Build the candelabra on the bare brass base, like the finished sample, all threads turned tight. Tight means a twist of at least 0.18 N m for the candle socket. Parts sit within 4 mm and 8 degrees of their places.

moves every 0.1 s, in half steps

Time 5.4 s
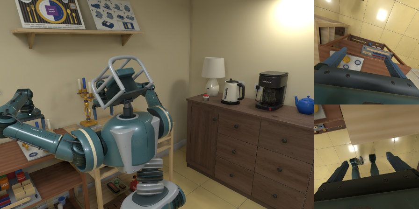C516 R411619584501600500571499571110e483576597 L330617515500600500430500429110e350575444

hold
R500498500 L500498500
R500490500e500490500 L500490500e500490500
R500478500e500478500 L500478500e500478500
R500468500e500468500 L500468500e500468500
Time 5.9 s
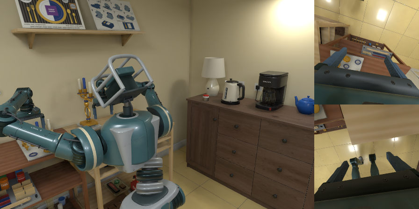C516 R411616584501600500571499571110e483574597 L330615515500600500430500429110e350573444

R500460500e500462500 L500462500e500462500
R500452500e499456498 L500452500e501456502
R500450500e499454498 L500450500e501456502
R500452500e499456498 L500452500e501456502
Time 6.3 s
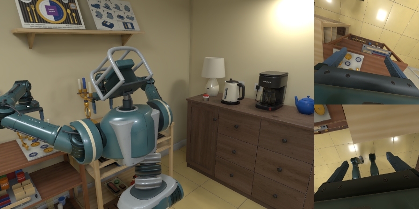C516 R411608584501600500571499571110e483565597 L330607515500600500430500429110e350564444

R500456500e500458500 L500458500e500458500
R500458500e500458500 L500458500e500458500
R500462500e501460502 L500460500e500460500
R500460500e500460500 L500460500e500460500
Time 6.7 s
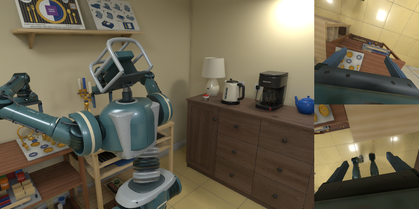C516 R411597584501600500571499571110e483556597 L330596515500600500430500429110e350555444

R500462500e500460500 L500462500e500460500
R500462500e500460500 L500462500e500460500
R500462500e500462500 L500462500e500460500
R500462500e500462500 L500462500e500462500
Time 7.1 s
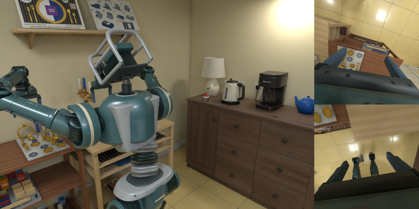C516 R411590583501600500571499571110e483548597 L330589515500600500430500429110e350547444

R500462500e500462500 L500462500e500462500
R500460500e500460500 L500460500e500462500
R500462500e500460500 L500460500e500460500
R500460500e500460500 L500460500e500460500
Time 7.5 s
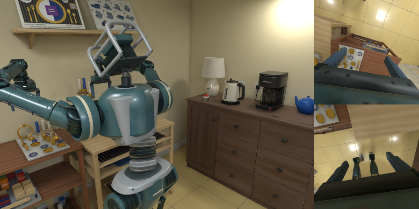C516 R411582584501600500571499571110e483539597 L330581515500600500430500429110e350538444

R500460500e500460500 L500460500e500460500
R500460500e500462500 L500460500e500460500
R500464500e500462500 L500464500e500462500
R500464500e500462500 L500464500e500462500
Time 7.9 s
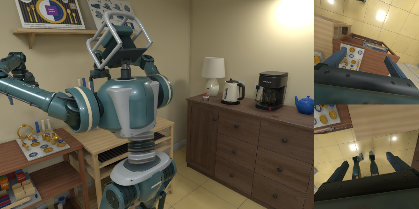C516 R411573583501600500571499571110e483531597 L330572515500600500430500429110e350530444

R500462500e500462500 L500462500e500462500
R500460500e500462500 L500460500e500462500
R500464500e501464502 L500464500e498464501
R500472500e501464502 L500472500e497464499
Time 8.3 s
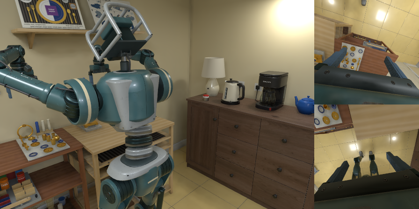C516 R411564583501600500571499571110e483523597 L330563515500600500430500429110e350522444

R500482500e501472502 L500482500e499472498
R500492500 L500492500
hold
hold
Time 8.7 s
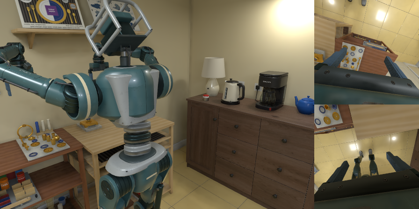C516 R411562583501600500571499571110e483520597 L330561515500600500430500429110e350518444

hold
hold
R515498485
R533498469
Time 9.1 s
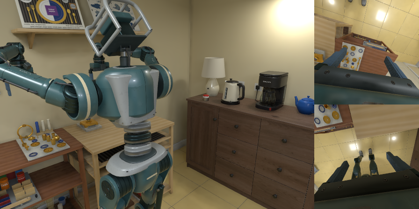C516 R413562582501600501571499571110e484520597 L330561515500600500430500429110e350518444

R555500449
R570502436
R588504440
R600508454499500498500e577502509
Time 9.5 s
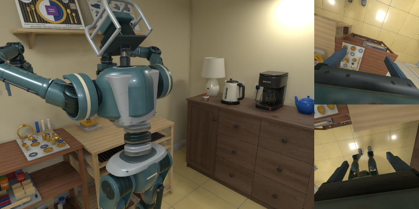C516 R429562570500600501571499571110e494519599 L330561515500600500430500429110e350518444

R607514485e592512508
R608520512e605530506
R601524538e612546503
R595526552e612552494
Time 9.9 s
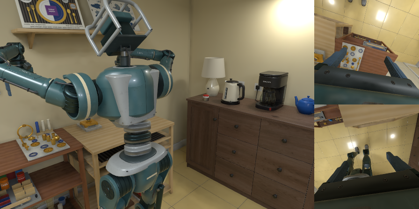C516 R450567574500600501571499571110e516525600 L330561515500600500430500429110e350518444

R592526560e612556485
R589526562e607558476
R586524561500500500500
R579522556
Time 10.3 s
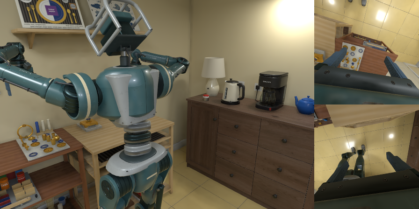C516 R470572586500600500571500571110e538537595 L330561515500600500430500429110e350518444

R561518543
R540512529
R520506517
hold
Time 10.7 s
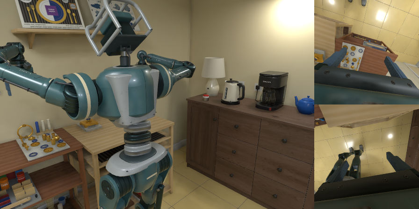C516 R477575592501600500571499571110e548544590 L330561515500600500430500429110e350518444

hold
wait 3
L498500501
L495504503503500501500
L490506507505498502500
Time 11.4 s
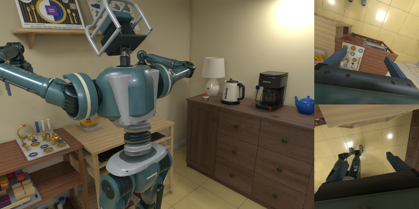C516 R477575592501600501571499570110e548544590 L330561515500600500430500429110e350518444

L485510510506496503500
L481512515509496504500
L475516517512494505500
L469518518515494508500
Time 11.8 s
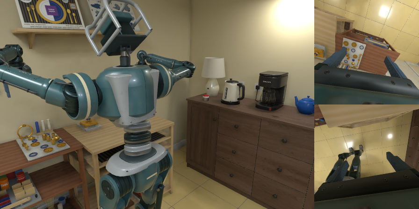C516 R477575592501600501571499570110e548544590 L325564518497600507432503427110e349520443

L464522521516492510500
L458522524519492510500
L453522527522492511500
L446524526523492513500
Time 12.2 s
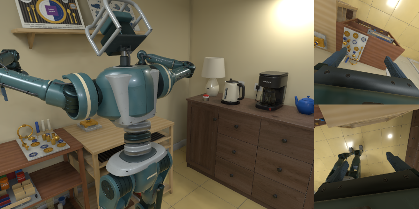C516 R477575592501600501571499570110e548544590 L318568522490598518435507424110e348524442

L441524526524490515500
L439522525526490516500
L436522524528492519500
L432520522529492521500
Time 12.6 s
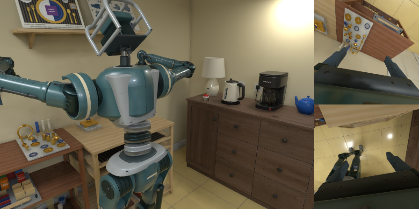C516 R477575592501600501571499570110e548544590 L304573528476590536440515422110e346529439

L429518519530492523500
L427516516530494523500
L429512510531494525500
L431508507532496526500
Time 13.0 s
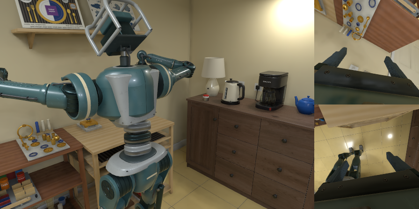C516 R477575592501600500571499570110e548544590 L288577531460575552440522423110e345536436

L436506502533498528500e500522478
L437504497532500531500e500526478
L443498491529504534500e500532475
L450492486525508539500e502532474
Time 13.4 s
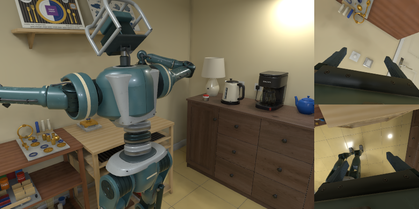C516 R477575592501600501571499570110e548543590 L277578531447554565436525427110e345542431

L459484483519512544500e503524476
L474480484511516546500e503516480
L490480489501518545500e504510482
L500482496493520542500e502510487
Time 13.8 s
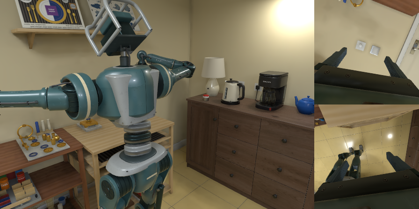C516 R477575591501600500571499570110e548544590 L269574527441527576422507438110e346546427

L509488500488522542500
L515498499486524539500e503500489
L521508498483526536500e502502490
L526516498479530533500e504506487
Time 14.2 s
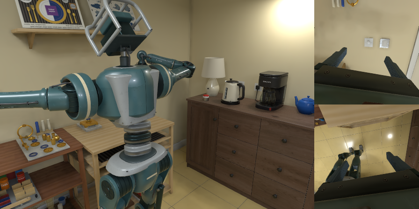C516 R477575592501600500571499570110e548544590 L272573527449519584415477453110e347546424

L531530495475530531500e504508487
L534540491473530530500e503504489
L536550486469532527500e502504490
L533558481466532525500e503506489
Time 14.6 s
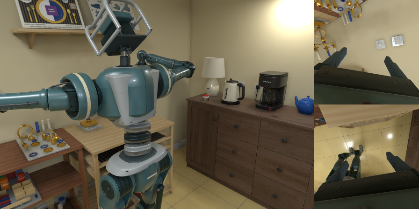C516 R477575592501600500571499570110e548543590 L279581525464527589415452480110e347548422

L531568473461528520500e502506490
L528574463458526520500e502504490
L522578452456526516500e503502489
L518582443454524515500e501502493
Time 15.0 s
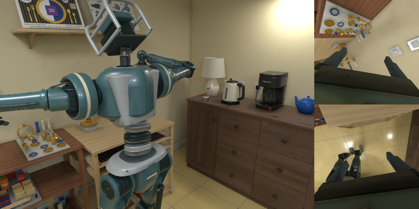C516 R477575592501600500571499570110e548544590 L286597518477549584421440514110e348549420

L511582435453520513500e502502490
L505580427451516514500e503502489
L498576418450514513500e503502489
L492568412450512513500e502504490
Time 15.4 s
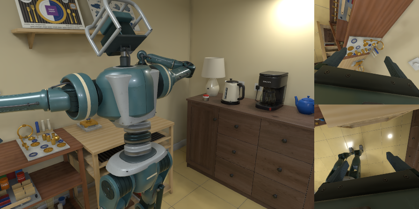C516 R477575592501600500571499570110e548544590 L287613503481574565431443545110e349549418

Re501502502 L488560407450508513500e504504491
L482554405450506513500e503502494
L479544403450504513500e504500495
L475536400453500513500e503502494
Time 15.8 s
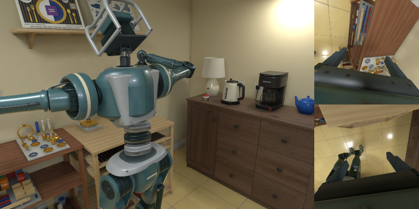C516 R477575592501600501571499570110e548544590 L284625482477591535438458566110e350550416

Re501502502 L473526401454498515500e504504491
Re504496498 L471516405456498516500e502504490
L471508409458498515500e503502494
L471502414461496516500e503500494
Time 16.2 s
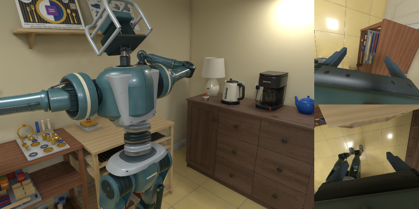C516 R477575592501600501571499570110e548544590 L278629462467594505441475577110e351551414

L471496418463494515500e504502495
L474490424465494516500
L475488430469494514500
L478484437472496515500
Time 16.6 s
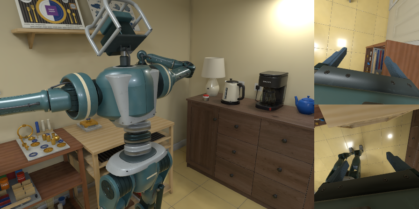C516 R477575592501600501571499570110e548544590 L272627445457588480440488579110e351551413

L480482445473496514500
L482480453478496514500
L483480459480496513500
L486482464483496511500
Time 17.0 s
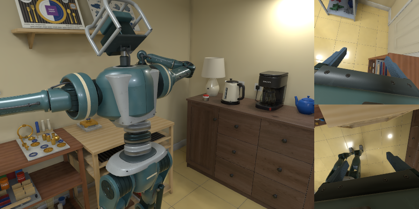C516 R477575592501600501571499570110e548544590 L269623435449579464438496579110e351551412

L489484470485498510500
L492486475488498506500
L493490481491498505500
L494492488494498505500
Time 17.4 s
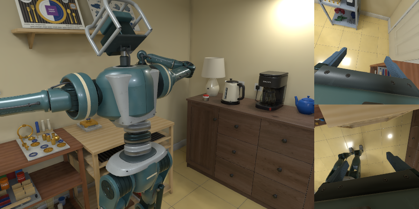C516 R477575592501600501571499570110e548544590 L267620429446572457437500578110e352551412

hold
hold
hold
B500501498
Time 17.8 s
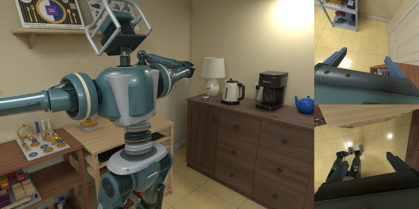C516 R477575592501600501571499570110e548544590 L266620428445571455437500577110e352551412

B501503491
B503507480
B504511469
B505515460
